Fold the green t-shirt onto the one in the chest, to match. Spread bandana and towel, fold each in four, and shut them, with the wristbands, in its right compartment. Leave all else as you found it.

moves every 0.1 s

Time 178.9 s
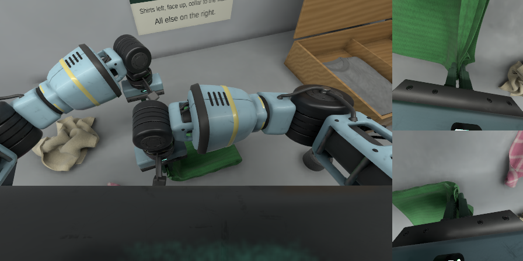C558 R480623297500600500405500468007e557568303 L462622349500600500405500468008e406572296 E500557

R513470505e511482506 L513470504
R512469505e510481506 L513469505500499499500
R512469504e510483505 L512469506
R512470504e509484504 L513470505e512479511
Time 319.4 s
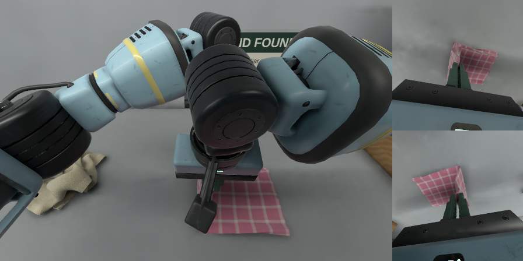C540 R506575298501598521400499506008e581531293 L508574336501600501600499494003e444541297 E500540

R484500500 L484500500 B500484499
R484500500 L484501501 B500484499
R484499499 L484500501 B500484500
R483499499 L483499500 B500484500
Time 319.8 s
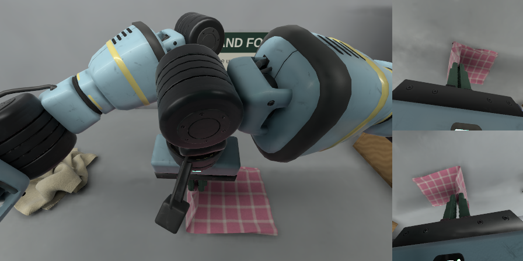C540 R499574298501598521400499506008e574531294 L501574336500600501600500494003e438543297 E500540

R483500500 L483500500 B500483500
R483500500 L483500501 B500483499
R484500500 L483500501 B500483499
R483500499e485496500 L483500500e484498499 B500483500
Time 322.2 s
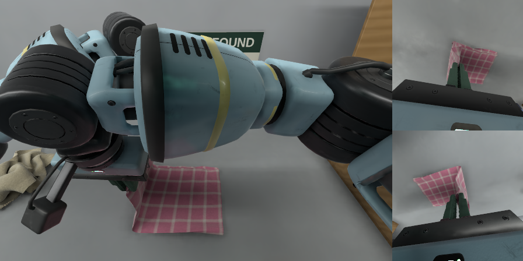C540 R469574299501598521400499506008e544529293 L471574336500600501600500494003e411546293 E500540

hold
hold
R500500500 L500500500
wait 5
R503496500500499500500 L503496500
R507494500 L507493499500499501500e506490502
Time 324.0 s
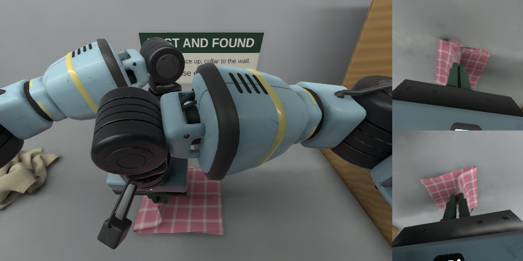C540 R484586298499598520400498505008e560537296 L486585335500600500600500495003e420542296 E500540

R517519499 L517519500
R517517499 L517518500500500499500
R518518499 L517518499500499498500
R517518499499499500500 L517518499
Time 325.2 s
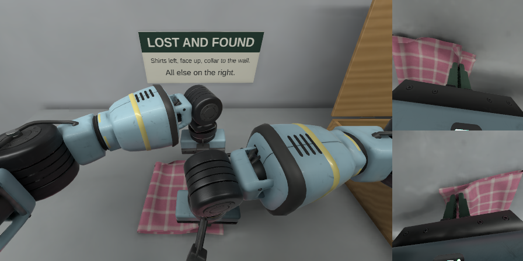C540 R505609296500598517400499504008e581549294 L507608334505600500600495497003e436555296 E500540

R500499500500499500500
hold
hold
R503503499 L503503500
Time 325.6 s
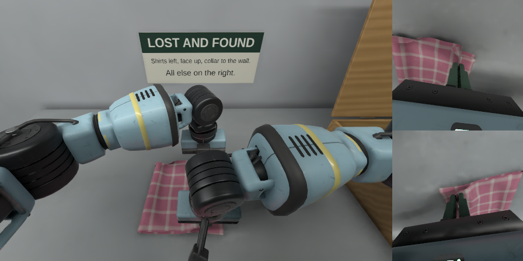C540 R505609296499598517400499503008e582549294 L507608334505600500600495497003e436554297 E500540

R505506498499500500500 L506506499500500499500
R507508498 L508508499
R507508498499500500500 L507507500
R507508498 L507507500500500499500
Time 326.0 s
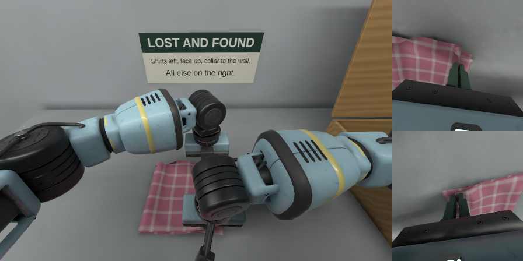C540 R508612296500599517400499503008e585551293 L509610334506600500600494497003e438556296 E500540

R507507498499500500500 L507507500
L504504500
hold
R500500499
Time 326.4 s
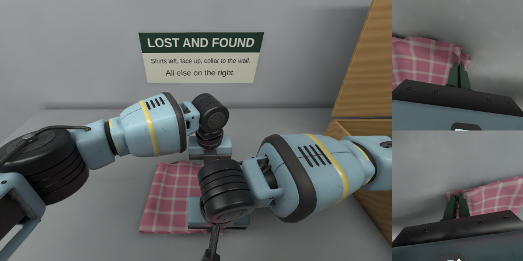C540 R510614295500599516400499503008e586552292 L512613333507600500600493497003e440557296 E500540

hold
R500500499500500500516 L500500501500500500515
R501501499 L501500501
R502501500 L502500500
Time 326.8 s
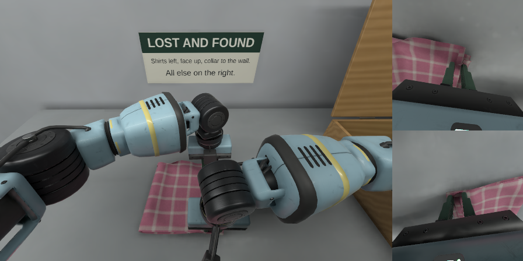C540 R510614295500599516400499503024e587553292 L512613334507600500600493497018e440557296 E500540

R503500501 L503500499
R503500500 L503500500
R507500500 L507501500500500499500
R512500500 L511501500500500498500
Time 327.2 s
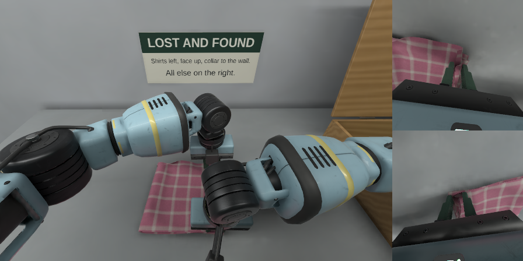C540 R512614295500599516400499503024e589553291 L514613334507600500600493497018e442557296 E500540

R514500500499500500500 L514500500500500498500
R514500500 L514500500500500497500
R513500500 L514500500
R513500501 L513500500500500498500
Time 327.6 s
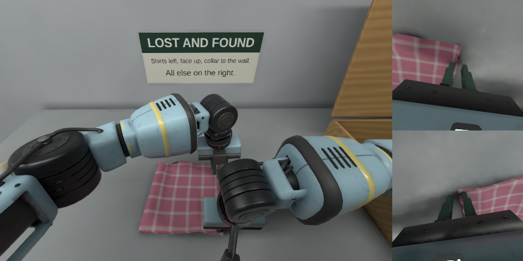C540 R518614295499599515400499503024e595553289 L520613334511599500599489497018e446558295 E500540

R514500501499500500500 L513500500501500498500
R513499500499500500527 L512500500501500498532
R506494500499500499500 L506494501500500499500
R499488501498500499500e498490502 L499488500500500502500
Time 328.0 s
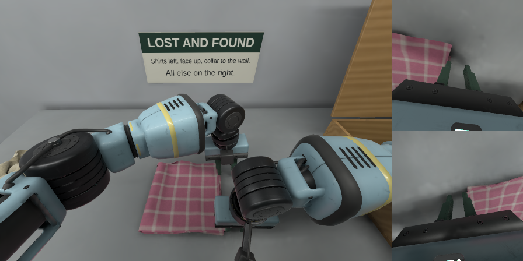C540 R523614295500599514400499503024e599552287 L524613334513599500599487497031e449558295 E500540

R495486501497500500500e496488503 L496486500500500503500
R495485501 L496486500500500503500
R496485501498500500500 L496486500500500503500
R496486501498500500500 L496486500500500503500
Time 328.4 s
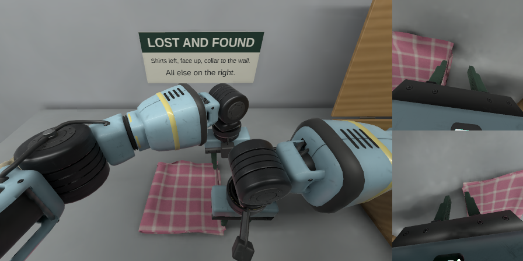C540 R521607295499599511400499503033e598547288 L523606334509600500600491497050e450554295 E500540

R497492500 L497492500
hold
hold
hold
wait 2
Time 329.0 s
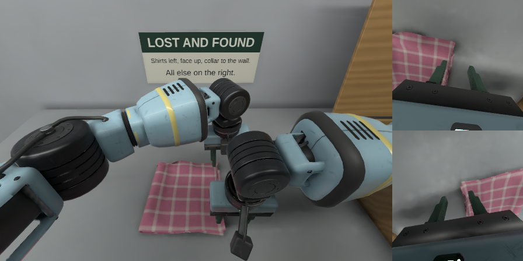C540 R520604295499600509400499503051e597546288 L522604334507600500600493497050e450553296 E500540

R497507501498500501500 L497507500500500503500
R494515502496501502500e497507500 L495514499500500505500e507501498
R493518502496500502500 L494517499499501506500
R493517502496500502500 L494516500500501506500
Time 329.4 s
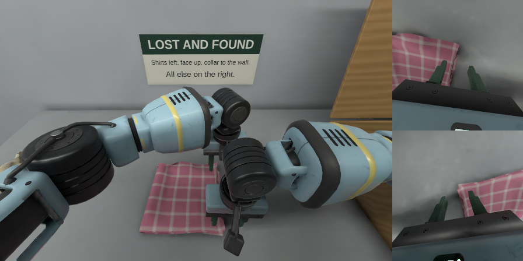C540 R518611297497600505400497503051e596550289 L520610334501600500600499496050e452555295 E500540

R493518501496500502500 L494518499500500506500
R493515502497500503500 L494515500500500505500
R496511501498500502500 L496511499500500503500
R499507500 L498507499
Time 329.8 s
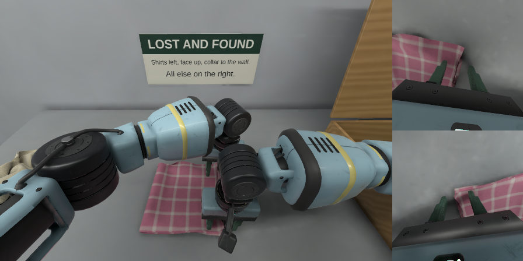C540 R516618297494600500400494504051e595555289 L517616334494600500600506496050e454557294 E500540

R500505500 L500505500
R500505500 L500504501
L500503500
L500502500
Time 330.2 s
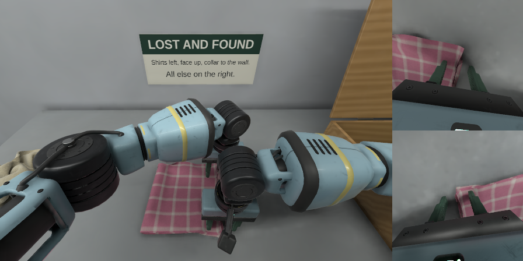C540 R516619297494600500400494504051e595556289 L517618334494600500600506496050e454558294 E500540

hold
hold
R499503500500500500493 L498502500500500501493
R497503501500500500485 L497502500500500501486
R495503501 L495502500
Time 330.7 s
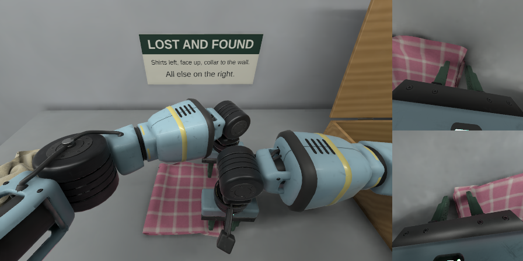C540 R516619297496600500400496504041e594556289 L517618334494600500600506496037e454558294 E500540

R494503500500500501493 L494502501499500500492
R494503500 L494502501
R496503500500500501490 L496502500500500500491
R496503500500500500490 L496502500
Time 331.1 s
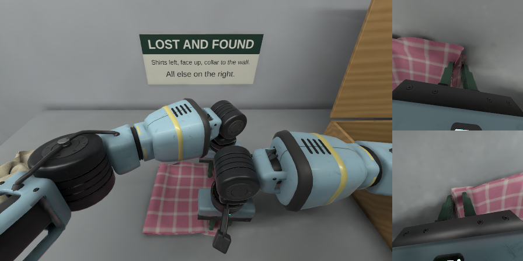C540 R514619298494600500400494504020e593556290 L515618334494600500600506496020e452558295 E500540

R496503500500500500493 L496502500500500500493
R496503500 L496502501
R496503500499500500491 L496502501500500500495
R496503499 L495502500
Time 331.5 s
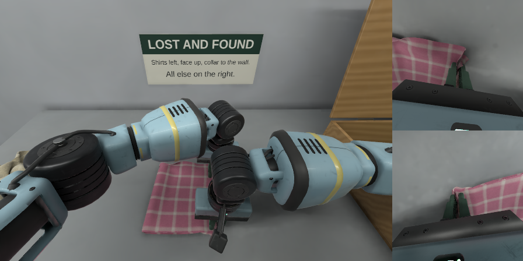C540 R512619298494600500400494504008e591557290 L514618334494600500600506496007e450558295 E500540

R497504499500500499495 L496503500499500500495
R496504499 L496503501
R496504499 L496503501
R497504500499500500500
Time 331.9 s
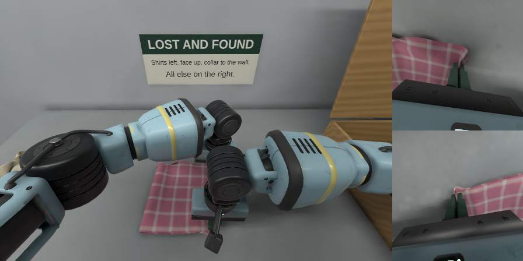C540 R510619298495600501400495504003e589557291 L512618334494600500600506496003e449559295 E500540

hold
R500504499
R500503499 L498502501
R499500499 L497499501
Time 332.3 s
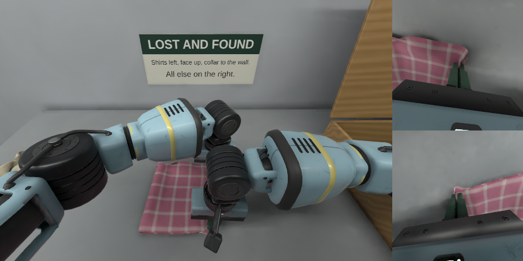C540 R510619298494600500400494504003e589557291 L512618334494600500600506496003e448559295 E500540

R498496499 L497495500
R498493499 L498492500
R497491499500500499500 L498490500501500499500
R495486500501500498500 L495485501500500498500
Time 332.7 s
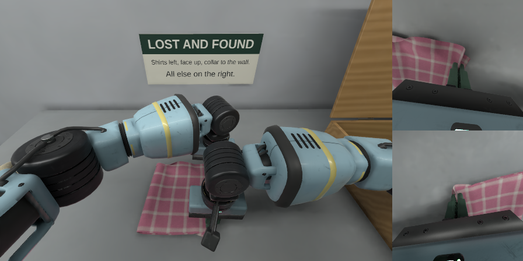C540 R509615297495600500400495504003e588555291 L511614334495600500600505496003e446557296 E500540

R491482500502500498500e489486505 L491481501500500498500
R490480500502500498500e486484505 L490480500500500498500
R490480499502500497500e485485505 L490480500500500497500
R490480500502500497500 L490479500
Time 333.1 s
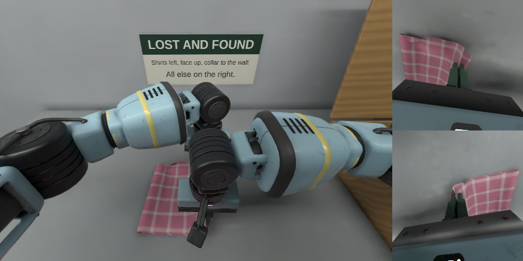C540 R505607298499600504400499504003e583549294 L506605334498600500600502496003e440554297 E500540

R491482500502500498500 L491481500500500498500e487489502
R494489499 L494488500
R498496500
hold
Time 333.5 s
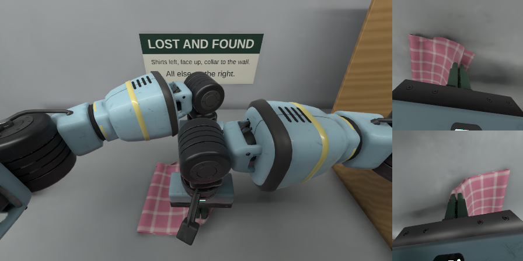C540 R502602298500600505400500504003e579546295 L504600334500600500600500496003e436550297 E500540

hold
hold
hold
R505509500499500501500 L505509500500500501500
R510517500498500502500 L510517500500500502500
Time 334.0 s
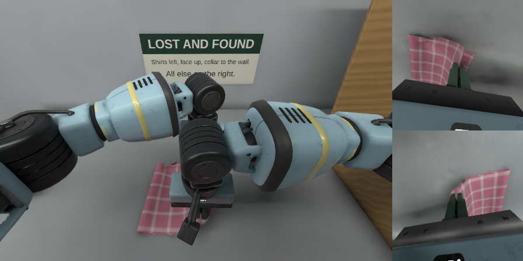C540 R503602298500600505400500504003e580547294 L504601334499600500600501496003e437551297 E500540

R512520500497500502500 L512520500500500503500
R511519500498500503500 L511519500500500503500
R510519499498500503500 L510520500500500502500
R510518499498500502500e513508495 L510519500501500502500
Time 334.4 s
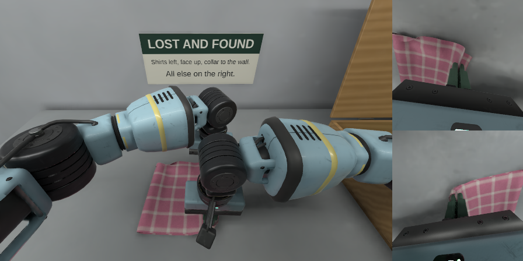C540 R508612297495600501400495504003e587553292 L510611334495600499600505496003e445555296 E500540

R507514500499500502500 L507514500501500502500
R503508500 L503509500
R501506499500500502500 L501507500500500501500
R501505499500500502511 L501505500500500502510
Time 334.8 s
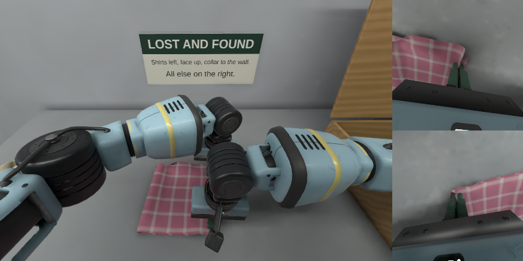C540 R510617297493600500400493504003e590555291 L512616334492600500600508496003e448557295 E500540

R504503500 L504503500500500502500
R506501500500500501522 L506501500500500501521
R506500500 L506500500500500501500
R506500500500500501513 L507499500500500501513
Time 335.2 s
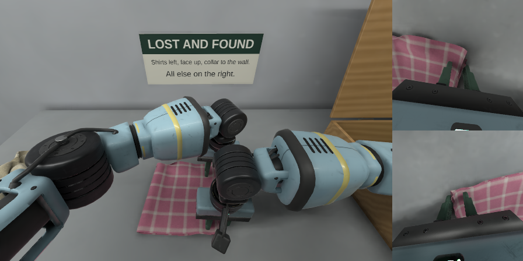C540 R512618297491600500400491504026e593556289 L513616334490600500599510496026e452557295 E500540

R507499500 L507499500
R507499500500500501514 L507500500500500501513
R507500500 L507500500
R506500500 L506500500
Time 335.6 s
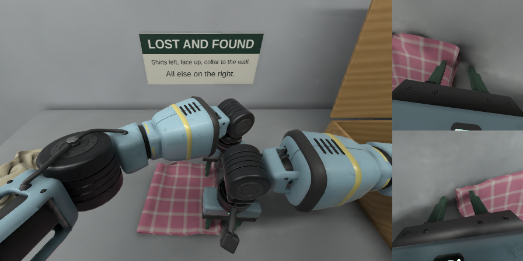C540 R515617297490599500401490504053e597556288 L517616334489599500599511496052e457557294 E500540

R504500500 L504499500
hold
L500500501
hold
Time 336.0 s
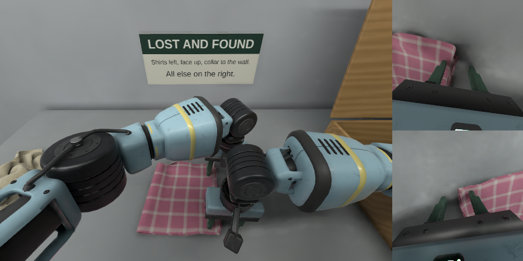C540 R516617297490599500401490504053e598556287 L518616334489599500599511496052e458557294 E500540

hold
hold
R498500500 L497500499
R496500500500500498500 L494500499500500498500
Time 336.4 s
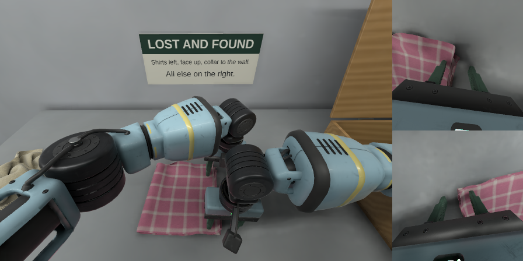C540 R516617297490600500401490504053e597556288 L517616334489599500599511496052e457557294 E500540

R494500500 L492500500
R494500499500500498500 L493500500500500498500
R497502499 L497501499
R500503500 L499503500
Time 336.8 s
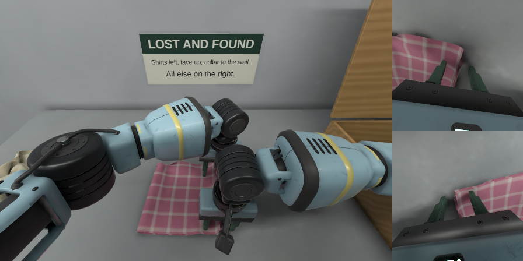C540 R514618297493600500400493504053e594556289 L515616333492600500600508496052e452558295 E500540

R500504500 L500505500
R500505500500500500492 L500505500500500500493
R498503500 L499503500
R495503500499500502492 L497502500500500501492
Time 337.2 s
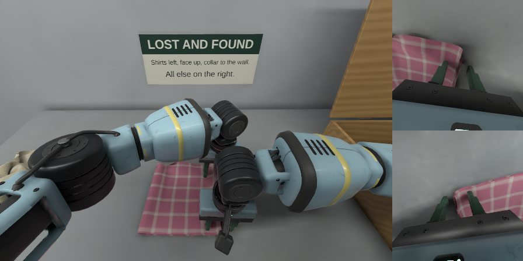C540 R514619297494600500400494504046e594557289 L515617334492600500600508496045e452558295 E500540

R494503500 L495502500499500502500
R493503500500500503493 L494502501499500502493
R492503500501500504500 L494502501500500503500
R492503500500500504492 L493502501500500503493
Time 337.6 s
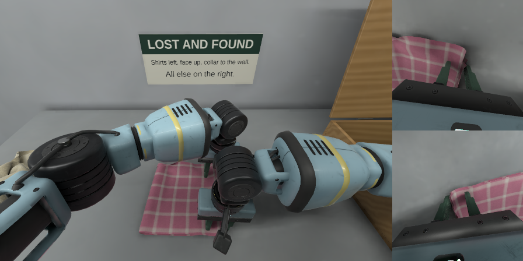C540 R513619297491600500400491504028e593557289 L513617334490599500599510496027e452558295 E500540

R493503500500500505500 L493502501500500504500
R492503500500500505490 L494502501500499504492
R492503500500499506490 L494502500500499505500
R493503500500499506494 L493502501500500505493
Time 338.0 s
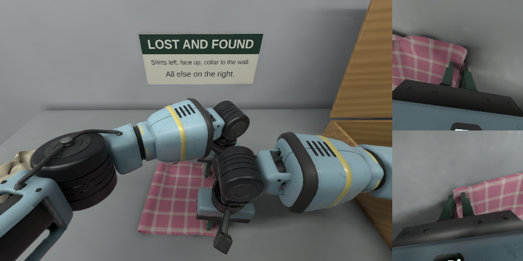C540 R511619297486599500401486504017e594558289 L512617334484599500599516496013e453558295 E500540

R493503501500500506500 L493502501500500505500e503496499
R494503501500500504495 L494502501500500503496e501497500
R494504501 L494503501e499499501
R495504500 L495503500
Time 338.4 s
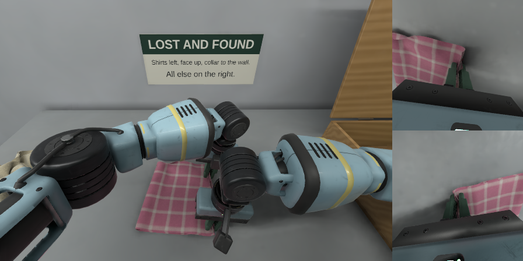C540 R510619297482598500402482503008e595559288 L510618334481598501598519496008e454557295 E500540

R495504500 L496503500
R496505500 L496504501
R497505500
hold
hold
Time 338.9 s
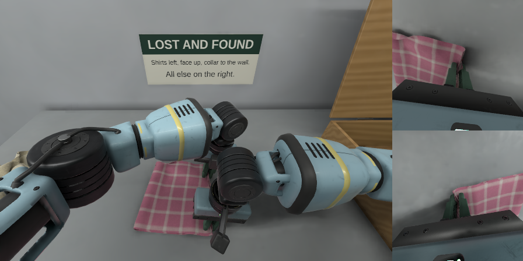C540 R508619297482598500402482503008e594560289 L509618334481598501598519496008e452557295 E500540

R498504500 L498503500
R497500501500500499500 L498499501500500499500
R497496501500501498500e493493504 L497495501500500498500
R497493501500501497500 L498491501500500496495
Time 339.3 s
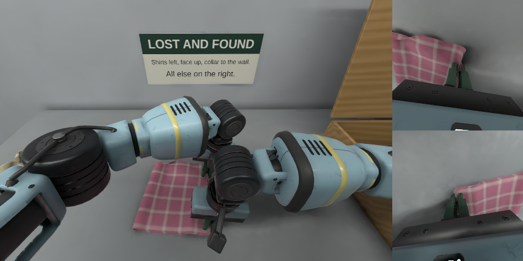C540 R508618297483599500401483504006e593558289 L508616334482598501598518496007e451556295 E500540

R498490500500500496495 L498489500500500496500
R495487500500500496500 L495487500500500496500
R492485501500500496500 L492485500499500496500
R491484501500500495500 L491484501499500495500
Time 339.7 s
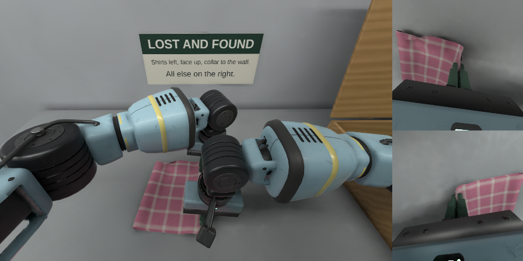C540 R505611298490600500401490504003e588554292 L506610334489599500599511496003e444554296 E500540

R491484500500500495500 L491484500500500495500
R490484499500500495500 L491484500500500495500
R491486499500500496500 L491485500499500496500
R495492500 L494491500
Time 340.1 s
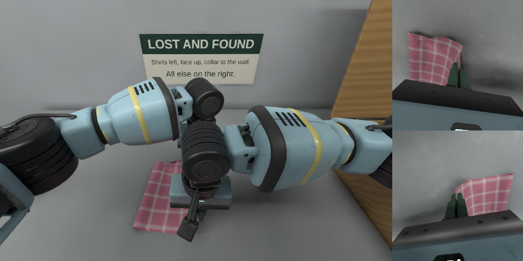C540 R501605297496600500400496504003e580549294 L502604334496600500600504496003e436552297 E500540

hold
R500500500
R500500500
hold
R499499500 L499499500
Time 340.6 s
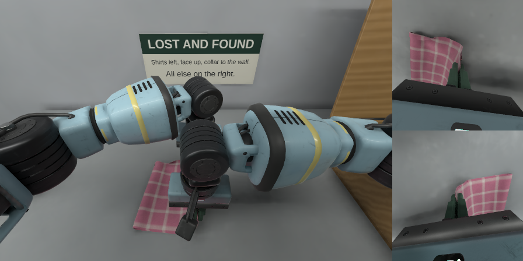C540 R501605297497600500400497504003e579549294 L502603334496600499600504496003e436552297 E500540

R494492500500499499500 L494491500500499499500
R489484500500499498500 L488483500
R486480500 L484479500500499499500
R485480499500499499500 L484480499500499499500e483488499
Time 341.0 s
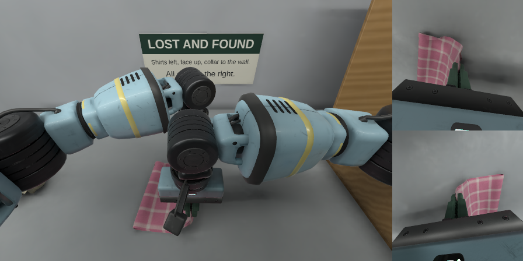C540 R497600297498600500400498503003e574546295 L498598334497600499600503497003e431549297 E500540

R486480500500499499500 L484480499500499499500
R485479500500499499500 L484479499500499499500
R485480499500498499500 L484480500500498499500
R487479499500498498500e484484500 L486479500500498498500
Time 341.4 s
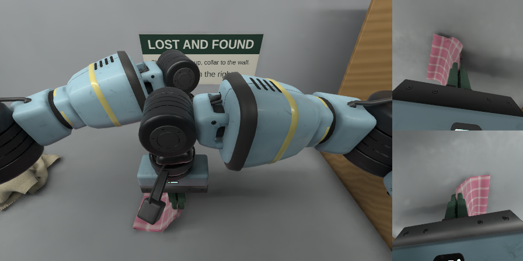C540 R490590297500600500400500501003e567541296 L490588334499600500600501499003e424545296 E500540

R496478500500496498500e491482499 L491478499500496498500
R504477500500494498500 L497476499500494498500
R509476501500493498500 L500475500500493498500
R510476501500492497500 L499476500500492498500
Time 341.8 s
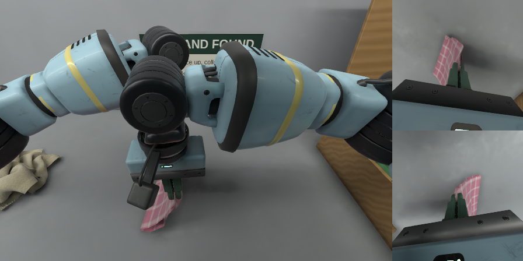C540 R490581297502600500400502494003e565533296 L488579334502600500600498506003e421541296 E500540

R509476501500492497500e503479496 L498476500500492498500e497486498
R508477500500492497500e505474495 L499477499500492498500e497481498
R510484502501490497500e506481496 L500484498501490497500e493482498
R512492503501488497500e507490497 L499491497502488497500e491490496
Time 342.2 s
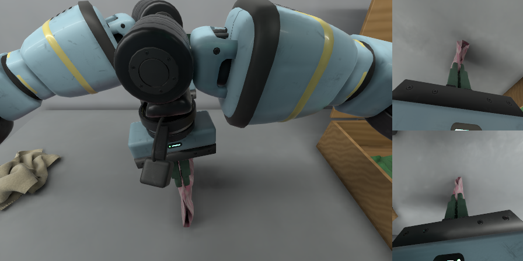C540 R494570298506600501402507480003e567525294 L487568333506600501598494520003e419533295 E500540

R513496504501487497500e509490497 L498496496501487497500e489497498
R513496504502487497500e510485495 L499495496501487497500
R513495504502486497500e508489496 L499495496502487497500
R514495504501486496500e510494497 L498495496502486497500
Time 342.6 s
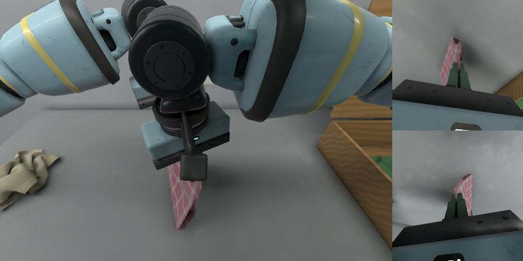C540 R499568299510599505408511463003e571520292 L487567332509599505592490537003e415532294 E500540

R513495504501487496500 L498495496501486497500
R513495504502487497500e510492496 L498496497501487497500
R513495504502487497500e511487494 L498496497502487497500
R513496504501487497500e510488494 L499495496502487497500
